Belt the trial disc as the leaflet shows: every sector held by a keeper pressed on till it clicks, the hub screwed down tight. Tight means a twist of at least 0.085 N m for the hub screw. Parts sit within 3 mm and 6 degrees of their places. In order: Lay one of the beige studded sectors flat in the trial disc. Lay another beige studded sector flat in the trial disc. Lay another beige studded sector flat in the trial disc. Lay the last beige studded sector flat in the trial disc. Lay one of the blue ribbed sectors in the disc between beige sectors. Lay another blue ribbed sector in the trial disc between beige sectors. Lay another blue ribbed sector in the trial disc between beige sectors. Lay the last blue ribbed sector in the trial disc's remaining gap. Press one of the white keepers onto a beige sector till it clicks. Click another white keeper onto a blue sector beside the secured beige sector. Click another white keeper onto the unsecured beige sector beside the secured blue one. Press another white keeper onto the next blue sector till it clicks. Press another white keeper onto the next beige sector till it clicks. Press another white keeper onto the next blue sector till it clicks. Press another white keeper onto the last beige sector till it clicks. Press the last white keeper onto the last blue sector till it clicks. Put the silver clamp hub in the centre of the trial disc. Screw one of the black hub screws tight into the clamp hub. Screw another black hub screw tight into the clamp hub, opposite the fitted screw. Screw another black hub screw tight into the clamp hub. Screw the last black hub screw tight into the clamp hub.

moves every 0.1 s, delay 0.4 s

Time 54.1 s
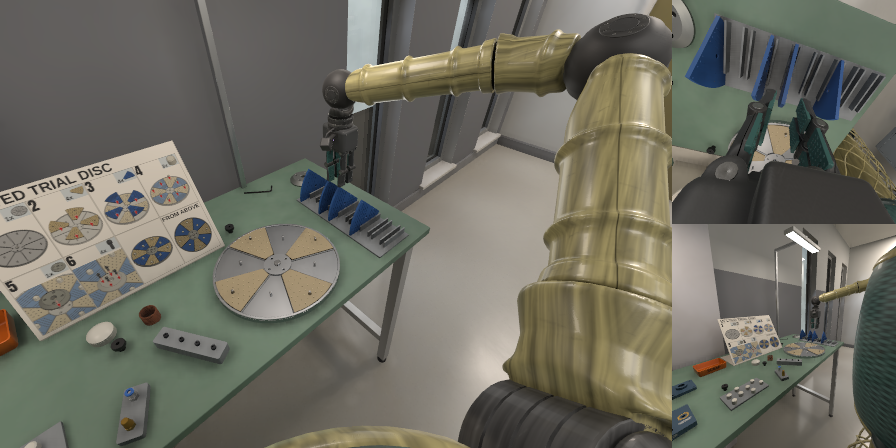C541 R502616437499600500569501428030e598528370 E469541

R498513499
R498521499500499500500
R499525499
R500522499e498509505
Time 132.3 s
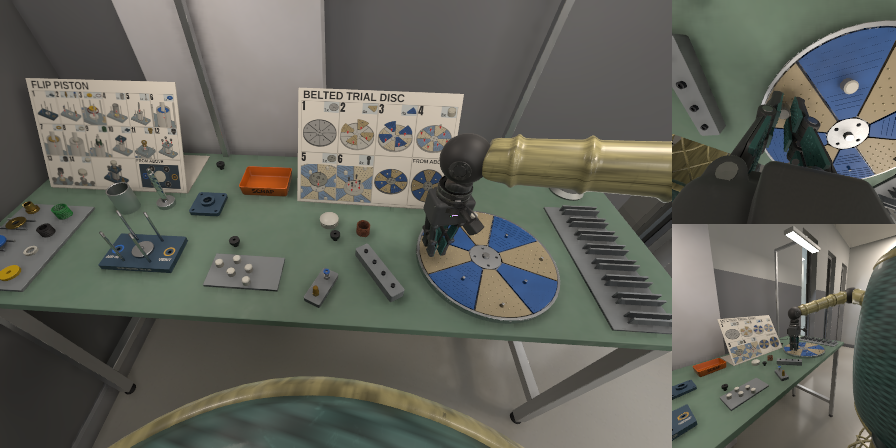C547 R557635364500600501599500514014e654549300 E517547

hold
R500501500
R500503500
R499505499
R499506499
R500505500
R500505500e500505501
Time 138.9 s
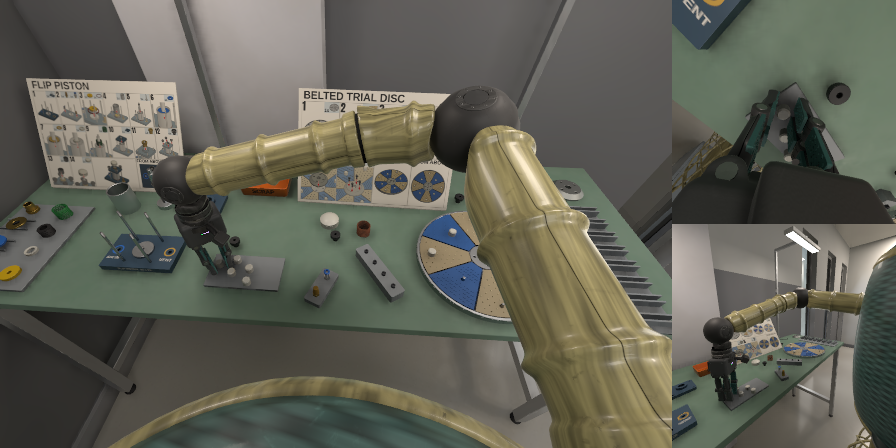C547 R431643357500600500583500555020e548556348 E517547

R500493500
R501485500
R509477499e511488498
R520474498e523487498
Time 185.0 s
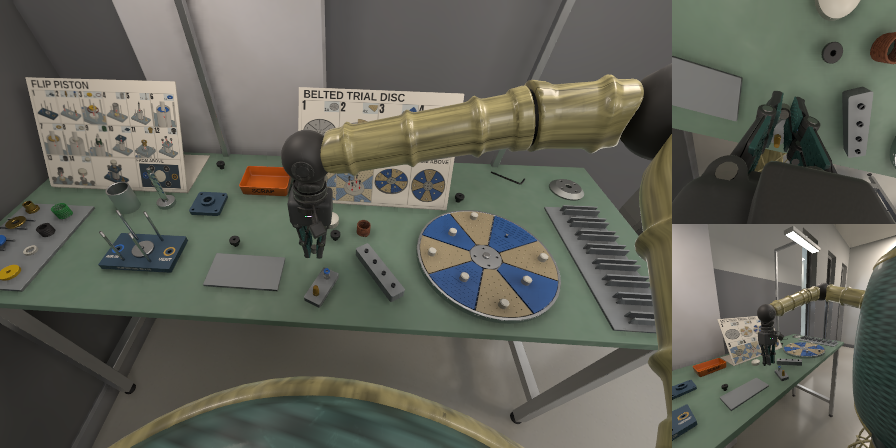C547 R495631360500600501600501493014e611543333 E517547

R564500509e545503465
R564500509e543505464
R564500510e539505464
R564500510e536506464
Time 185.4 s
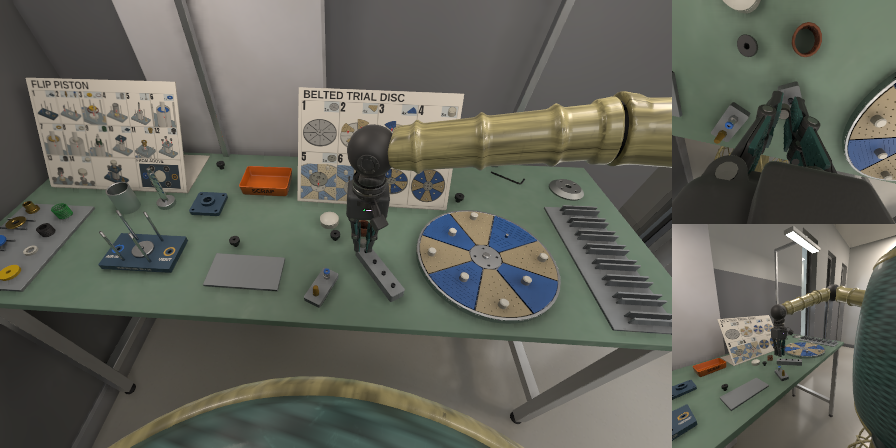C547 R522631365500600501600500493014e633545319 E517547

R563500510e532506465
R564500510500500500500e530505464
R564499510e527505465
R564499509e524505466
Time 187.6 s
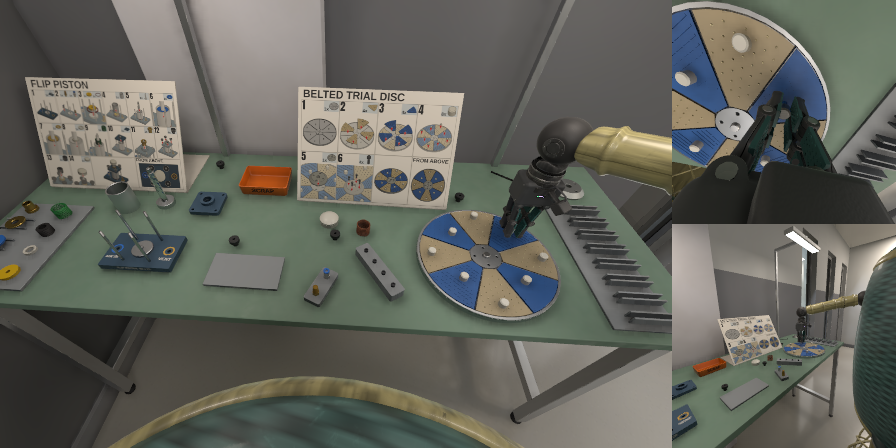C547 R606635378500600501600500493014e669554278 E517547

R499505500
R499505500
R500505500
R500505500
R499505500
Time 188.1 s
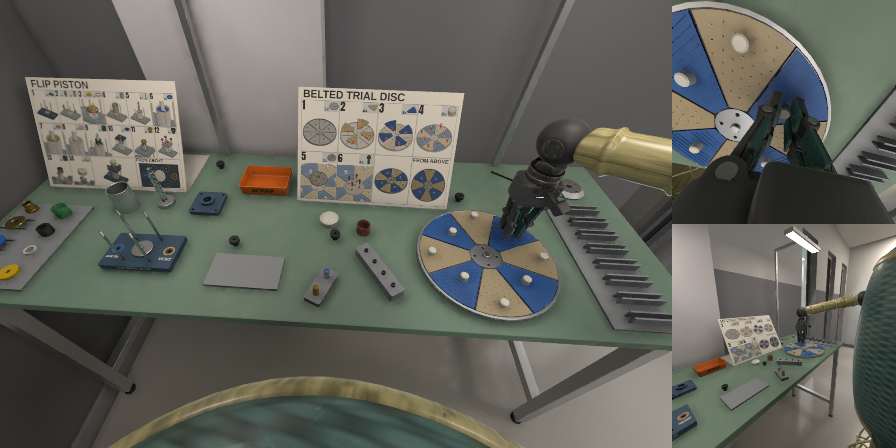C547 R606636378500600500600500493014e669554278 E517547

R499506500
R499505500
R499504500
R499504500
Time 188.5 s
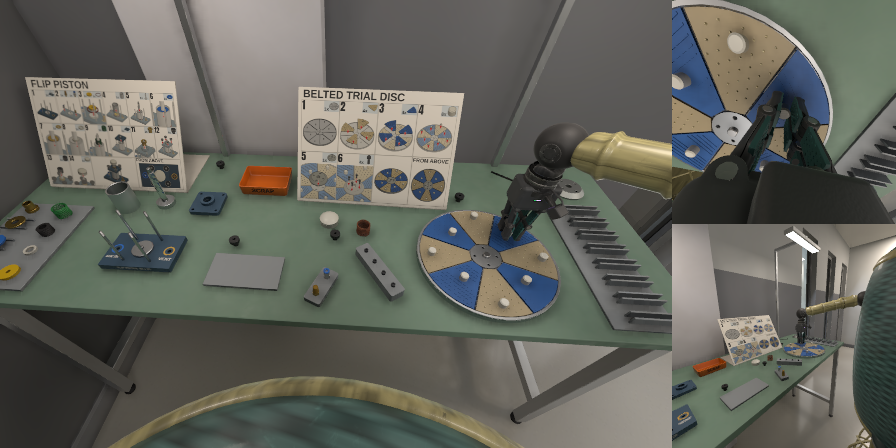C547 R606638378500600501600500493014e669555279 E517547

hold
R499503500
R499501500e501505500
R499499500
hold
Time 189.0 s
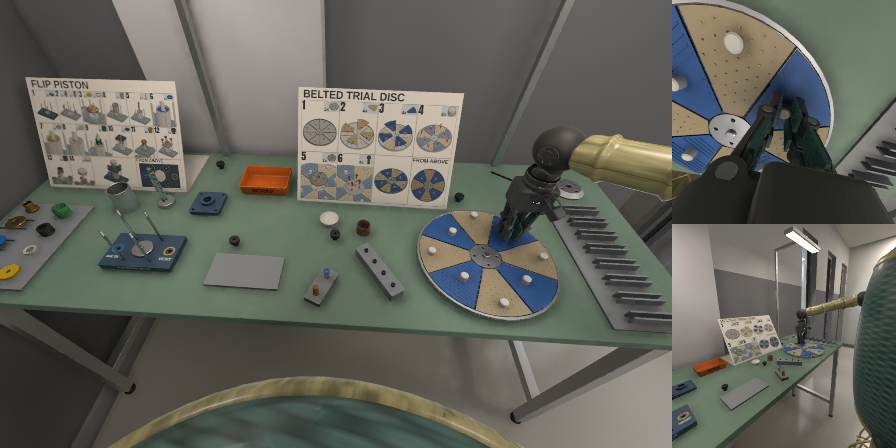C547 R607639378500600501600500493013e669555279 E517547

hold
R499499500500500500514
R499499500500500500510
hold
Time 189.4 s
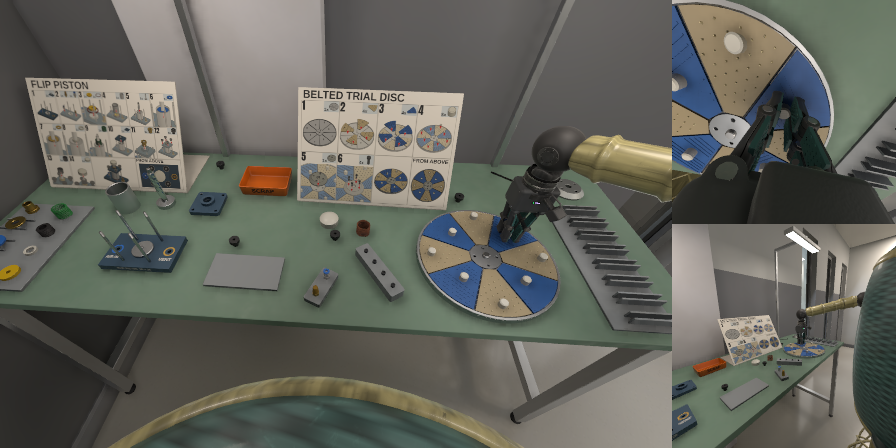C547 R607639378500600501600500493013e669556279 E517547

hold
R499498500
R499492500
R500488500
R500487500
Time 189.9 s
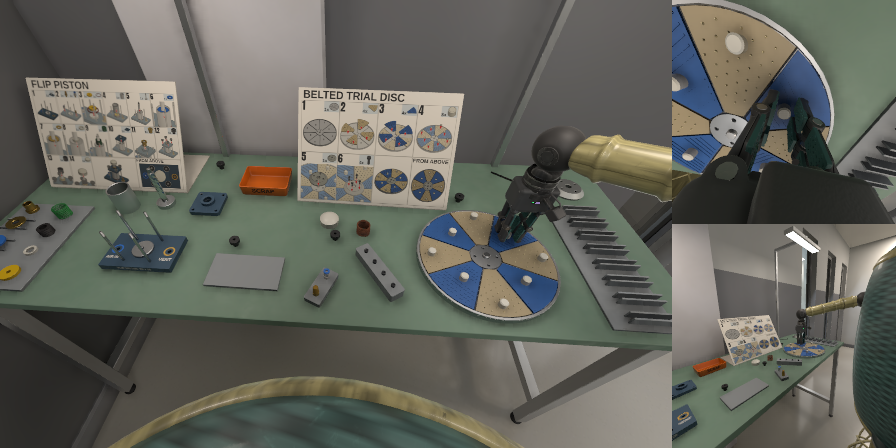C547 R606639378500600501600500493024e669556279 E517547

R499489500
R499494500
hold
hold
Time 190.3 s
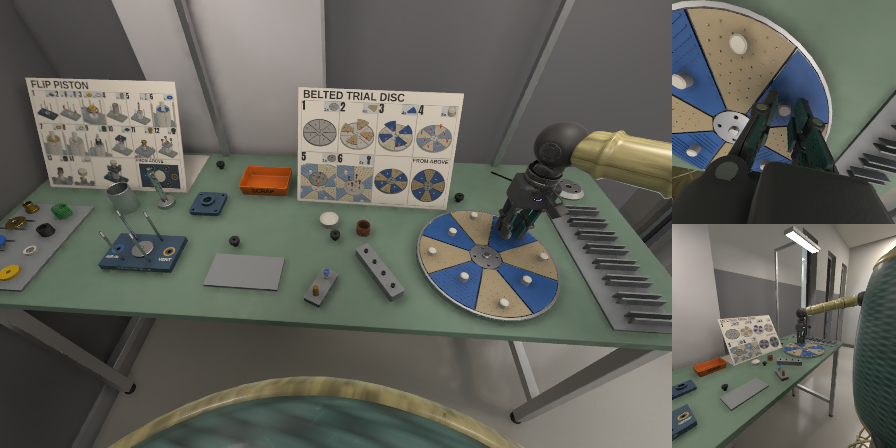C547 R607636378500600501600500493024e669554278 E517547

hold
R505498504500500500540
R513496510500500500540
R525497519500501500540e499504503
R536499528500501500540e498506506
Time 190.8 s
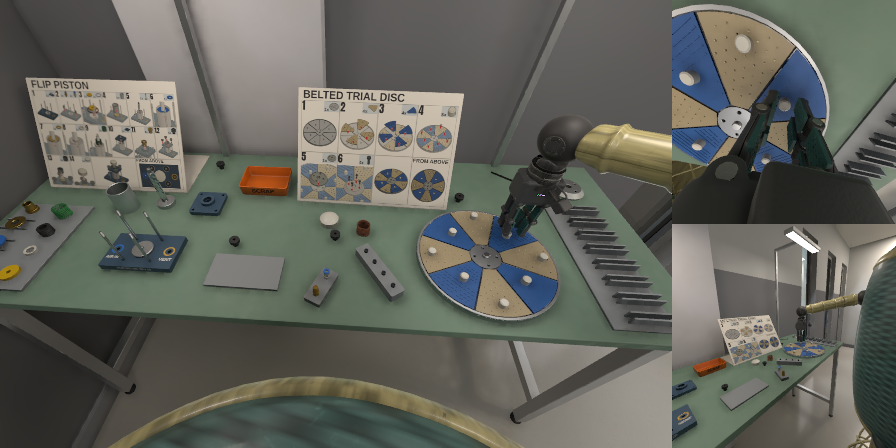C547 R606634378500600501600500493024e669553278 E517547

R545500535500501500539e496506510
R549499539e493503514
R550500539500501499500e491505517
R551499539501502499500e490508520
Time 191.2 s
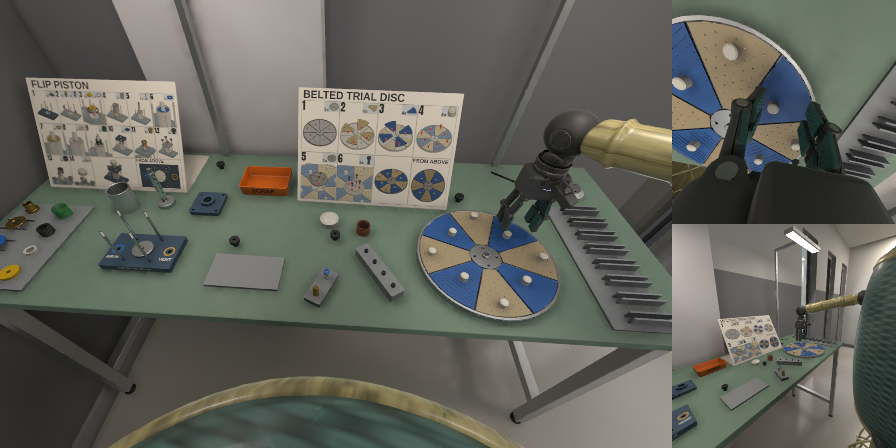C547 R614633384500600500600500492069e669554279 E517547

R551499540e487507524
R551500539501501499500e484507527
R551500540e480509531
R550500540501501499500e476512535
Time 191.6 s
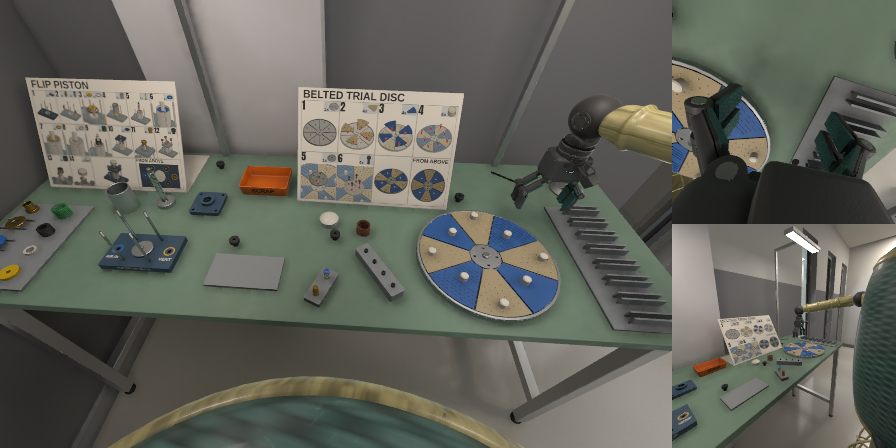C547 R635633400499600500600501491104e665557287 E517547

R545502536501502498500e473512537
R538505530e473514534
R523510519
R509514508
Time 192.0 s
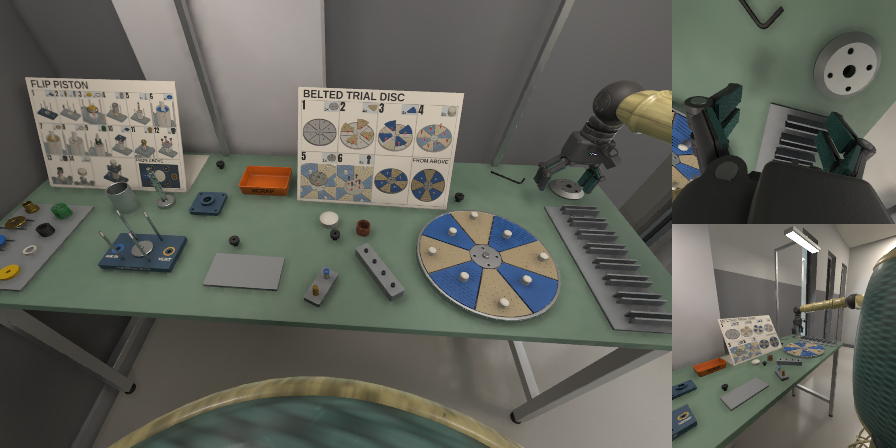C547 R660633419498600500599502489104e656561300 E517547

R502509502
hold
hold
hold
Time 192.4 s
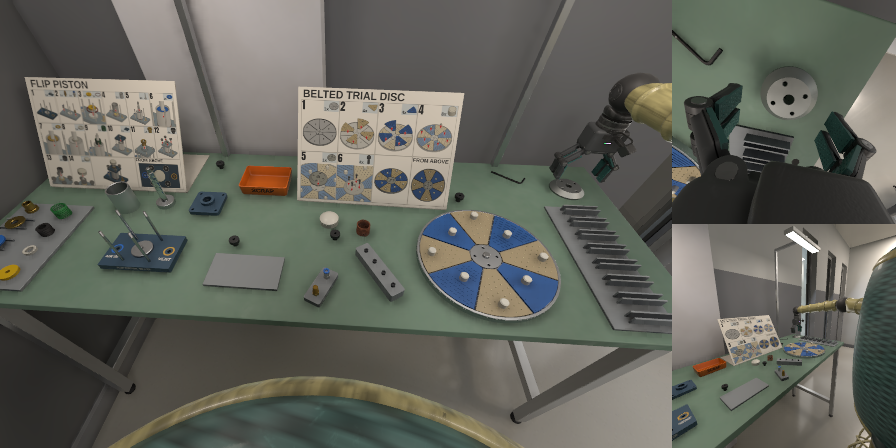C547 R671636427499600500599501488104e648567310 E517547

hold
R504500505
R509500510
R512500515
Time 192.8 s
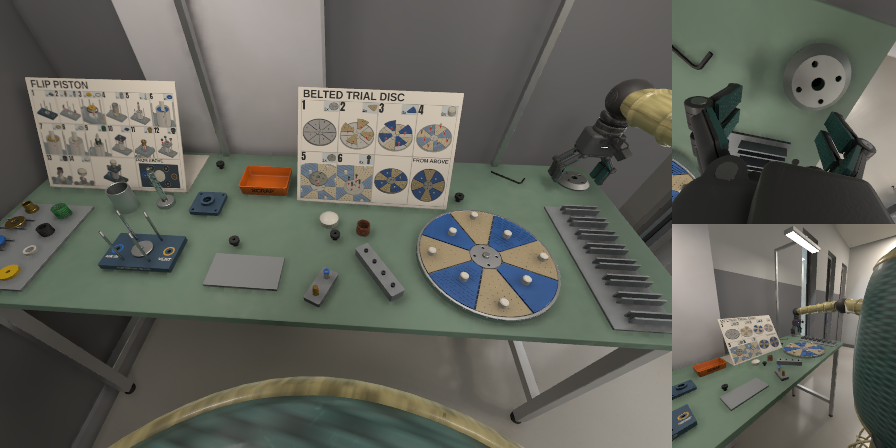C547 R671638428500600500599500488104e648567310 E517547

R515499517
R514499517500499500500
R511499513
R505499508e450519534
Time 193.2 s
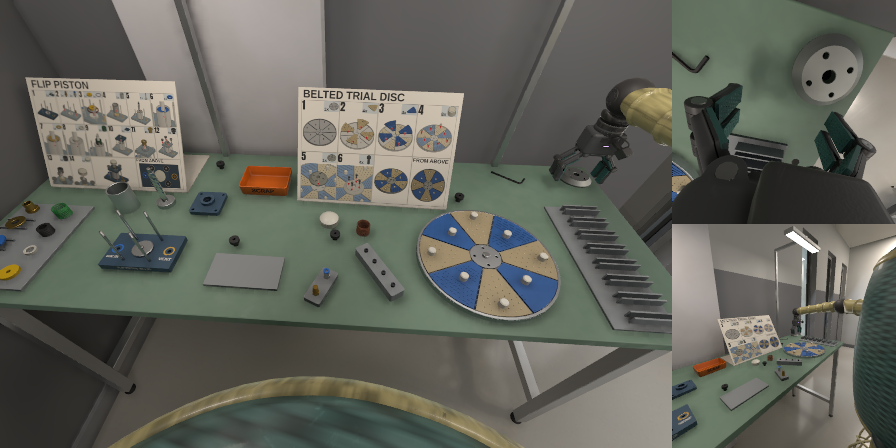C547 R674638430500600500599500488104e642569316 E517547

Re473510516
hold
hold
hold
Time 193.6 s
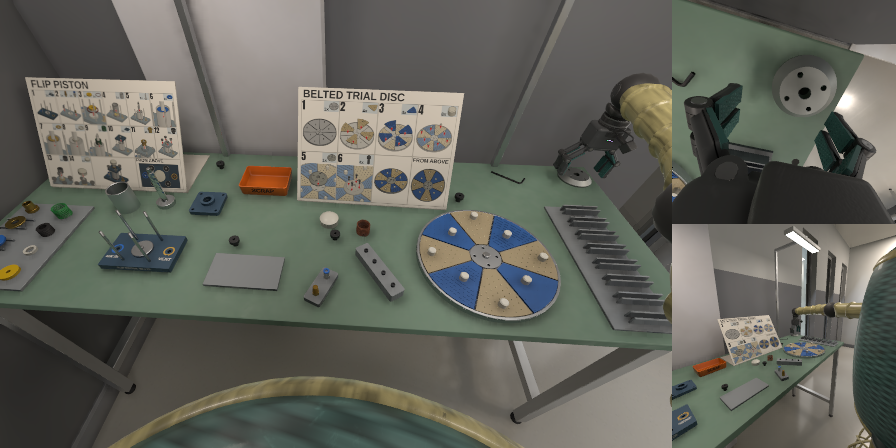C547 R680638436498600500599502489104e621577331 E517547

hold
Re496501502
Re490504506
R500500499e483506509
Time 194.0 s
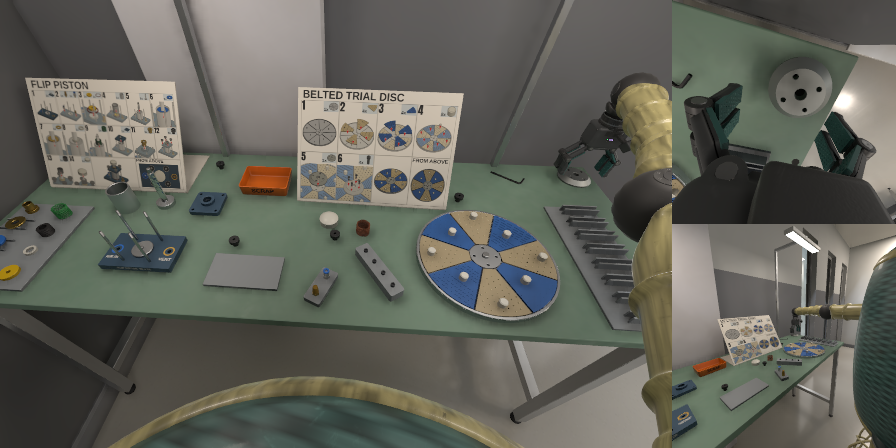C547 R680638437499600500599501489104e620578332 E517547

B501500500
B502500500
R500498499
hold
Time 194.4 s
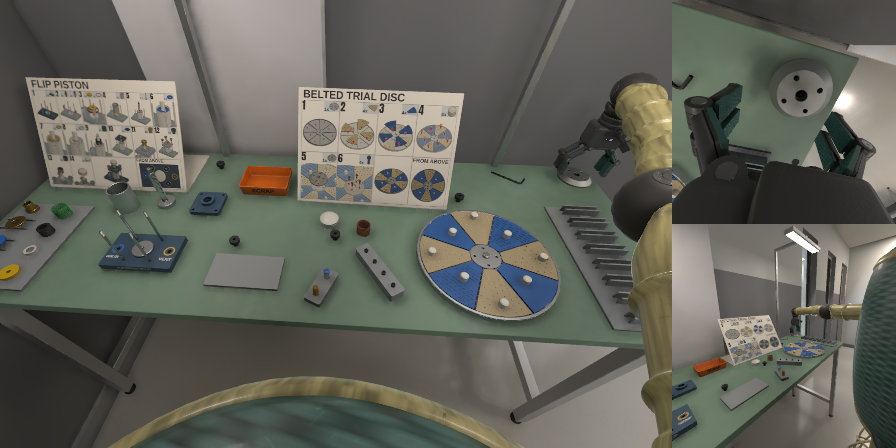C547 R680638437500600500599500489104e617579334 E517547

hold
hold
hold
hold
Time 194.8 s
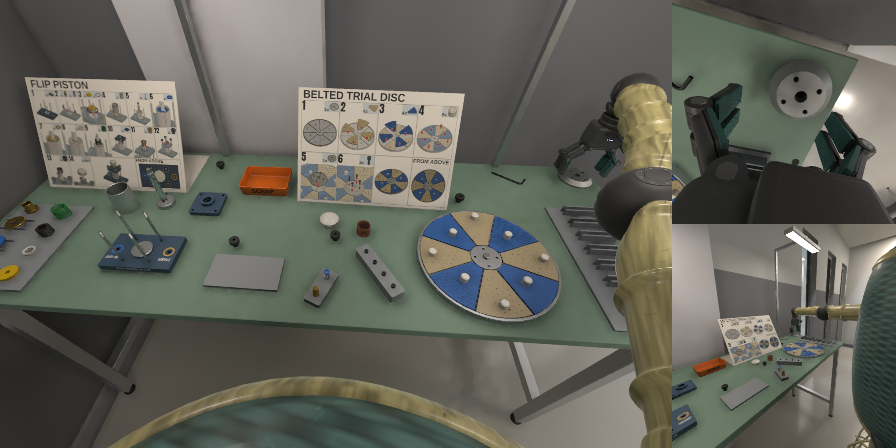C547 R680638436499600500599501489104e614580335 E517547

hold
R500499500
R501499500
R503498499
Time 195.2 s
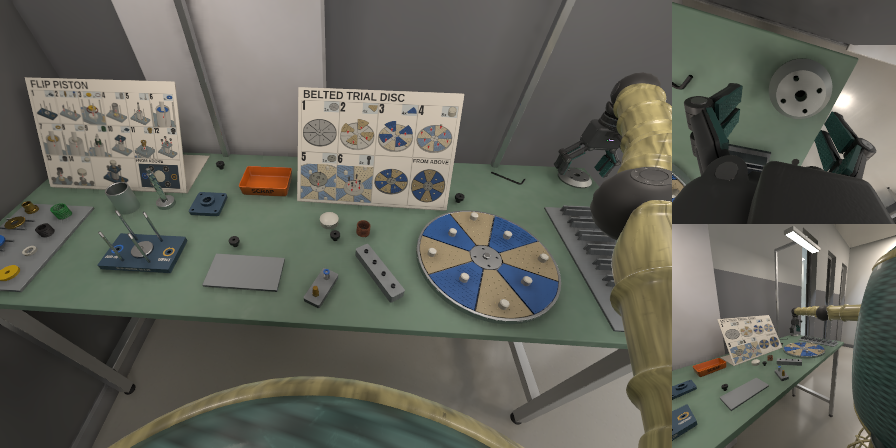C547 R680638436500600500599500489104e615580335 E517547

R504498498e518494490
R503497497e526491485
R503497494
R502498493500500500500
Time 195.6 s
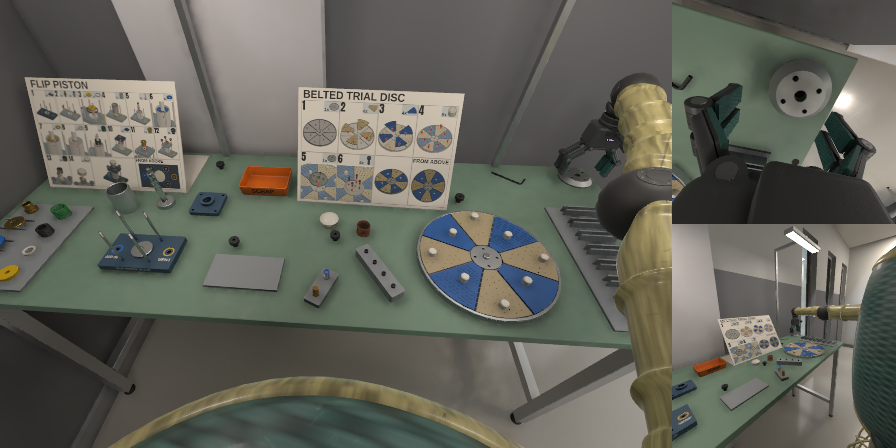C547 R680638436500600500599500489104e618579333 E517547

R501498491
R499497490500500500500
R498497488
R497498488
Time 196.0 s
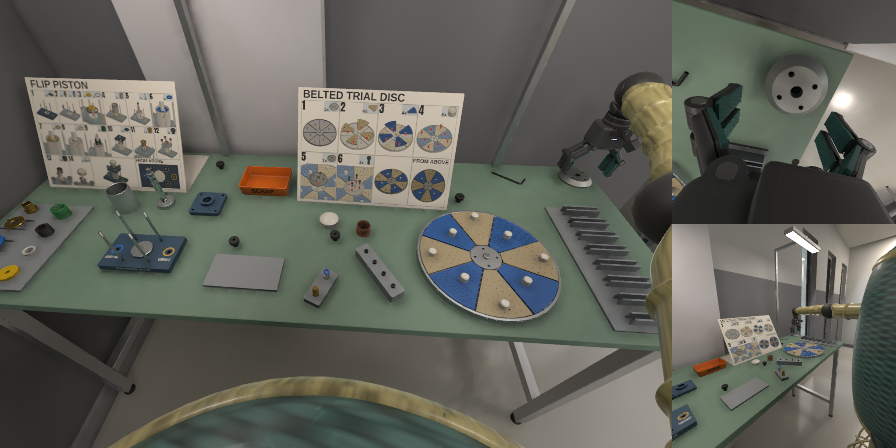C547 R682637434500600500599500489104e630574326 E517547

R496498489
R496499491
R497498493
R498499496
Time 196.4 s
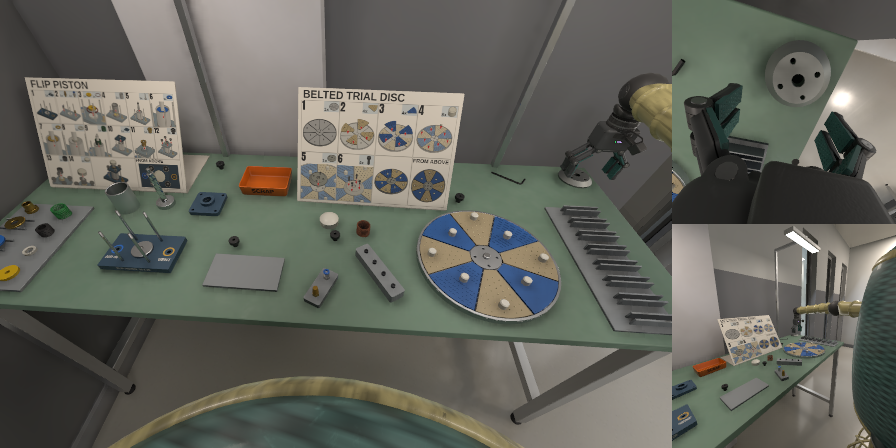C547 R682636430501600500599499489104e642570316 E517547

hold
hold
hold
hold
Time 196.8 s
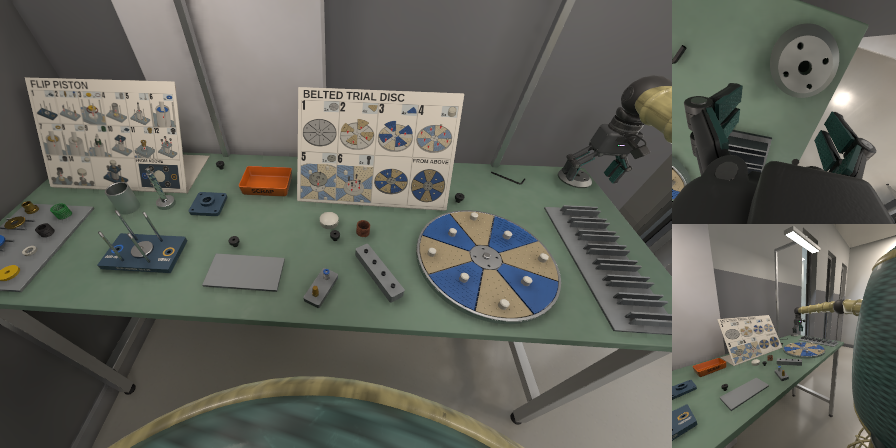C547 R681636427501600500599499489104e646568312 E517547

B503500500
R499499500 B512500500
B525500500
B533500500
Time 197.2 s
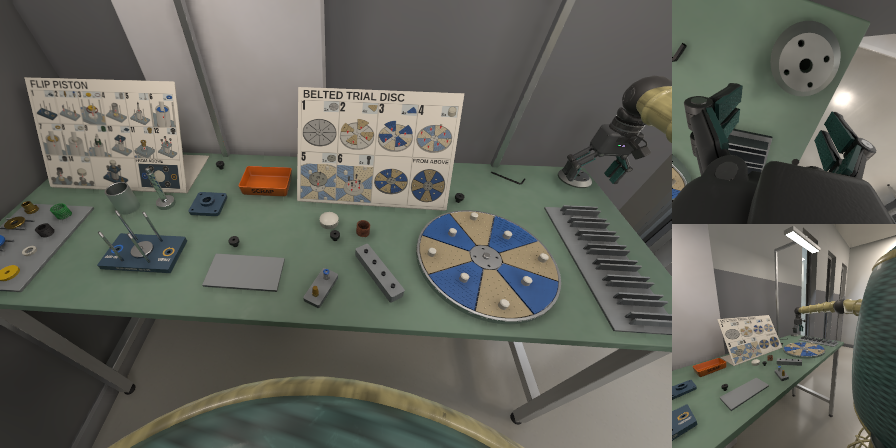C547 R681636427500600500599500489104e646568312 E517547

B532500500
B523500499
hold
hold
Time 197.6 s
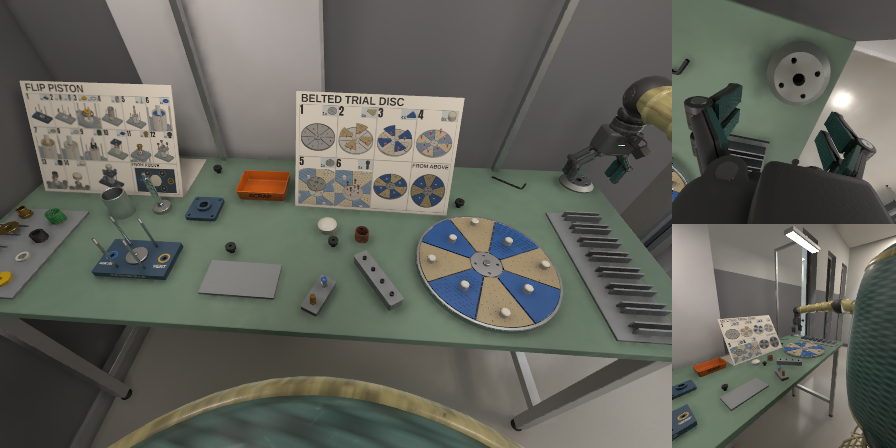C547 R681636427500600500599500489104e647568311 E517547

hold
hold
hold
hold
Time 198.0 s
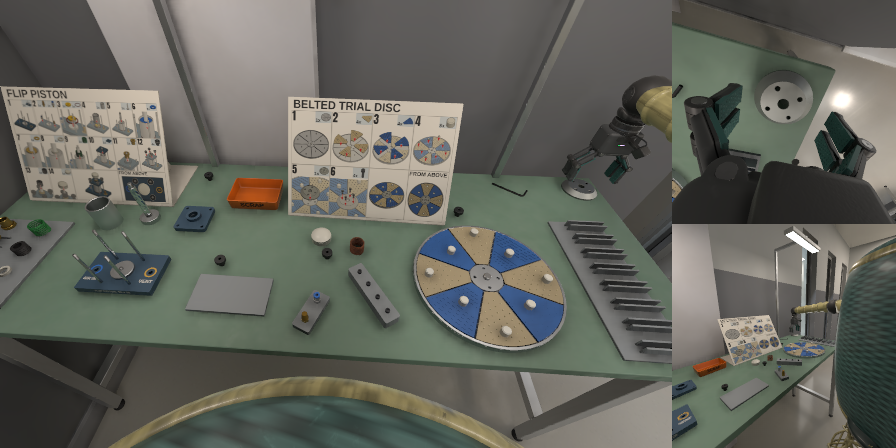C546 R681635427500600500599500489104e646568313 E517547

hold
hold
hold
hold
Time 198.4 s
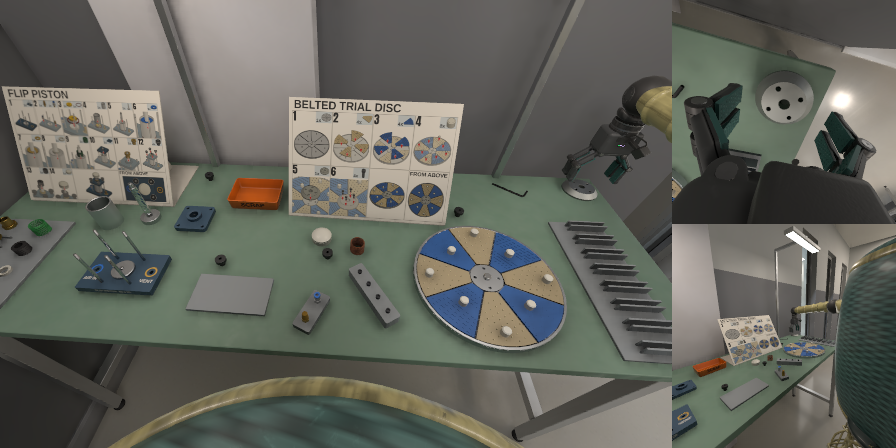C547 R680636427500600500599500489104e646568312 E517547

R499506500
R499514500
R500520500
R501520500
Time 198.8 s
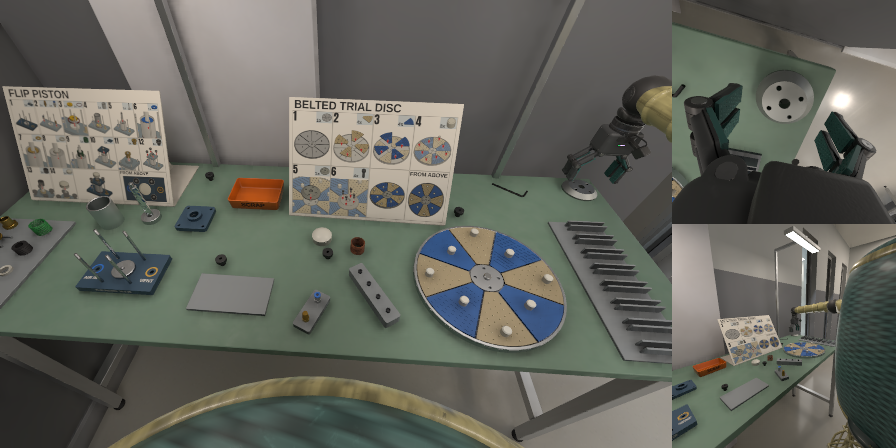C547 R680636427500600500599500489104e646568312 E517547

R500517500
R499513500
R499506500
hold
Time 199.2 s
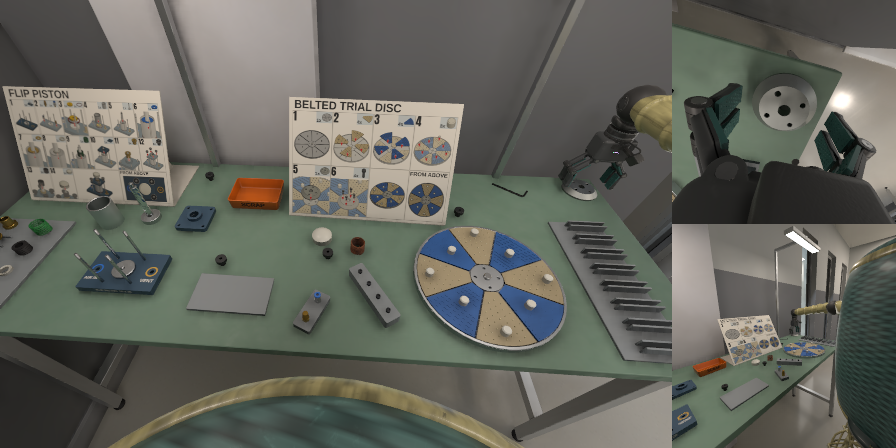C547 R681643427500600500599500489104e646571313 E517547

hold
hold
hold
R500500500500500501471
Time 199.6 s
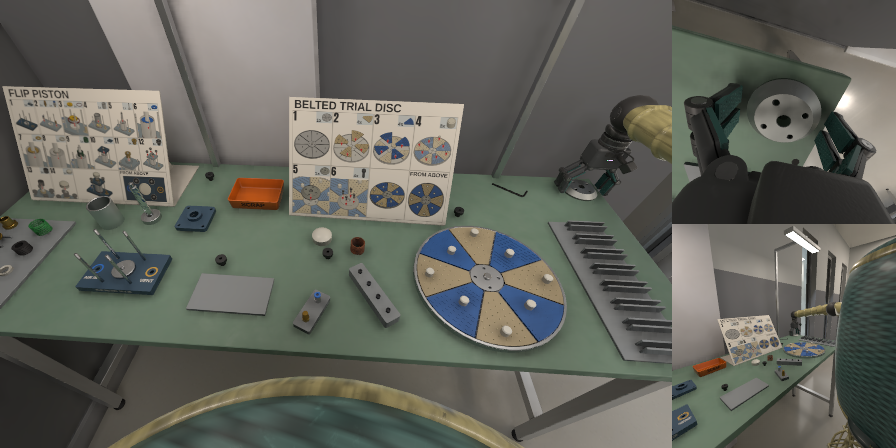C547 R681647427500600500599500489104e645573313 E517547

hold
hold
hold
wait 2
R499495500
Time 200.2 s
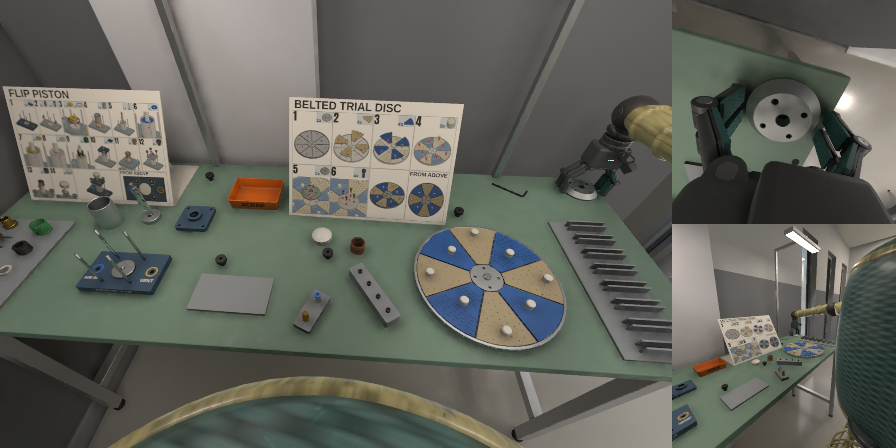C547 R681647427499600500599501489090e645573313 E517547

R499487500
R496475497
R491465493500501499500e513480484
R482468485500503500500e522479473
R470482475500505501500e529480465
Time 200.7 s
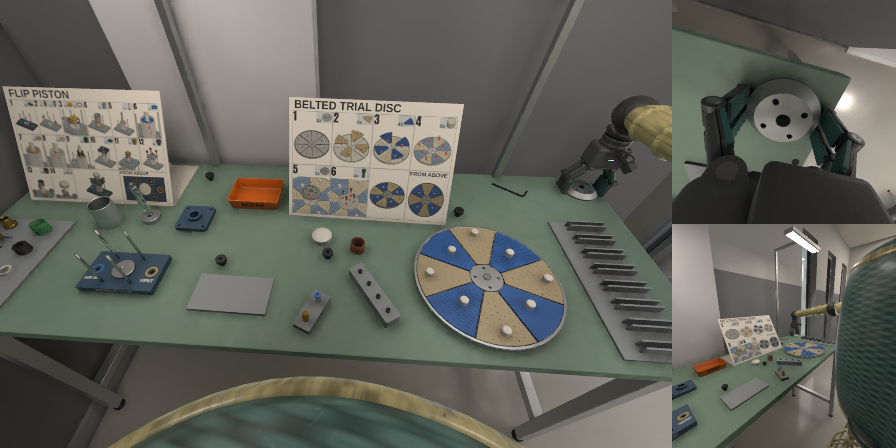C547 R681646427499600500599501489090e645572313 E517547

R462494468500506501500e531484461
R455499463500507501500e529489460
R451498460499508501500e525490461
R449498459499509501500
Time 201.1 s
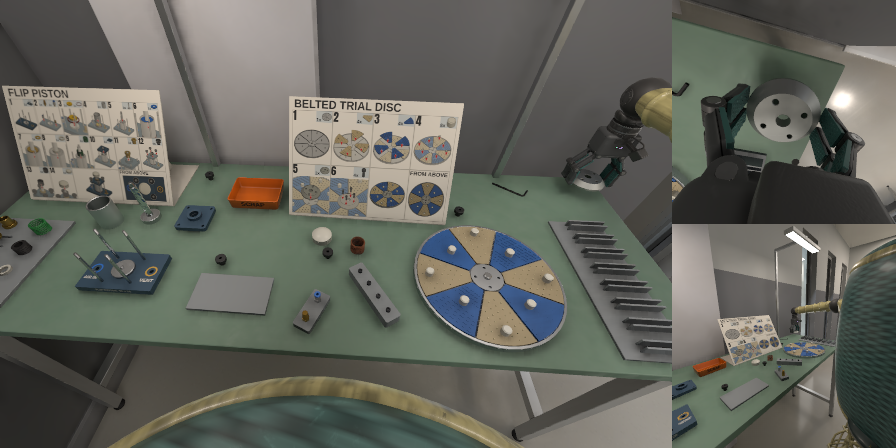C547 R673634421501600500599500485090e655563302 E517547

R449498459499509501500
R449498459499508501500e514493473
R449498459499508501500e512496476
R449498459499508501500e510495478
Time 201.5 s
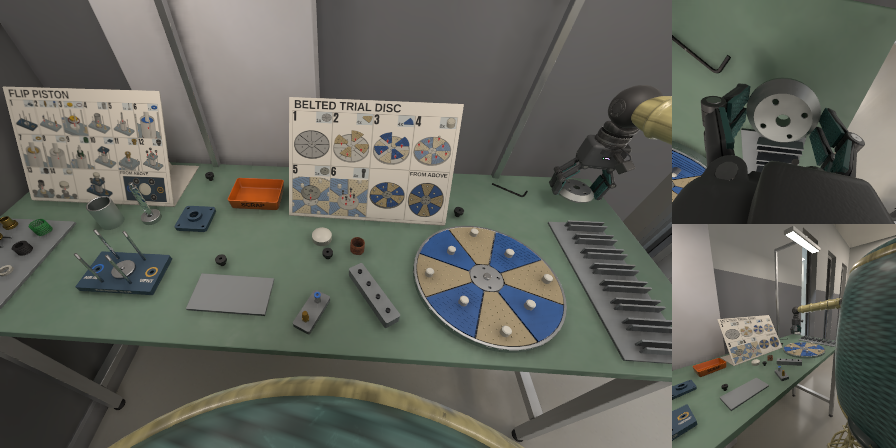C547 R656634407501600501597499475090e666558286 E517547

R449499459499508501500e508495481
R449499459499509501500e506496485
R449498459499509501500e505496487
R449498459499508501500e503496491
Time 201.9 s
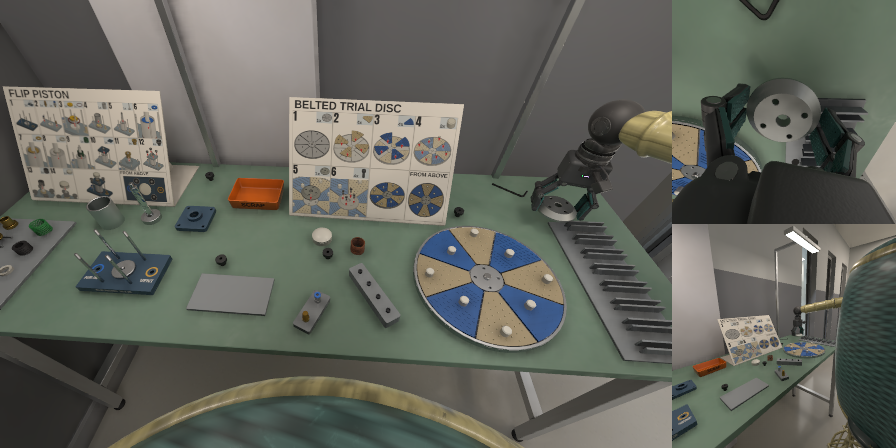C547 R632634387501600501592499462090e671555275 E517547

R449499459499508501500e502494493
R449499459499508501500e500494497
R451499460499508501500e499495500
R455499464499508501500e498496503
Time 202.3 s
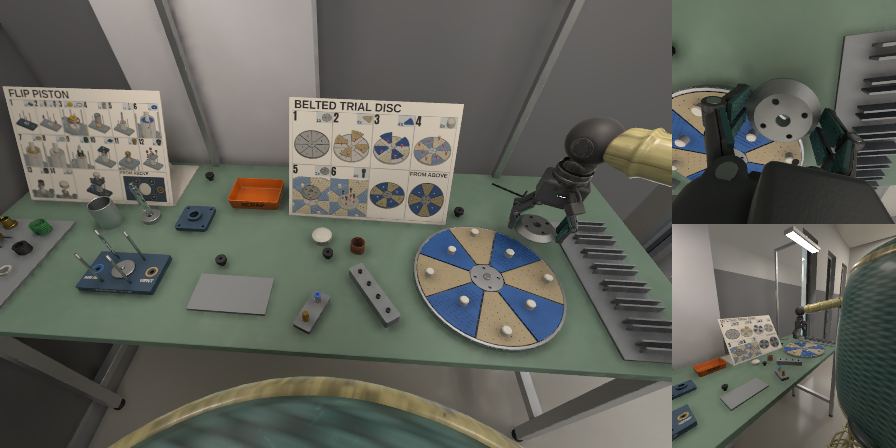C547 R614633372501600501588500452090e673553269 E517547

R462501470499506501500e496498507
R476507482499504500500e497503508
R488512492e499505506
R496509497e499503503
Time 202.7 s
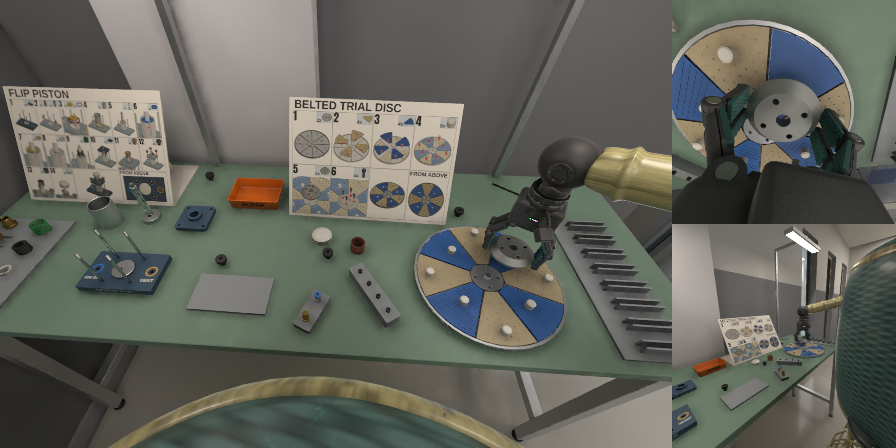C547 R593633354501600501581500442090e673551268 E517547

hold
hold
hold
hold
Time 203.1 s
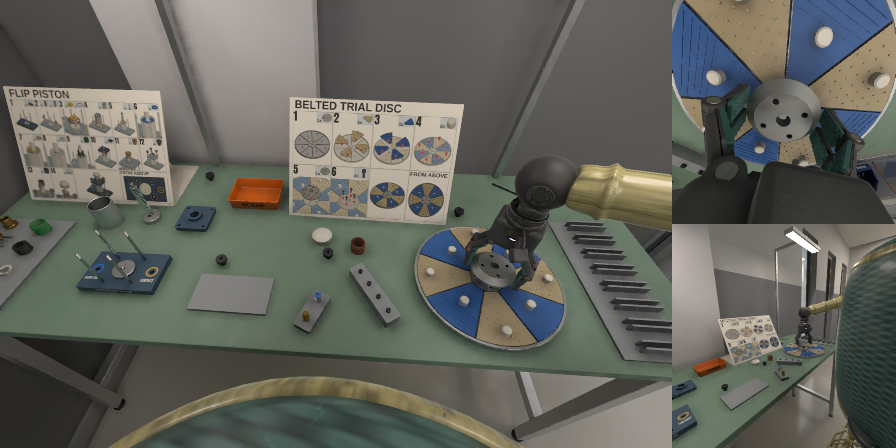C547 R585637347501600500578500438090e672552271 E517547

R500502501500500501500
R500504501
R499505500500500501500
R499505500
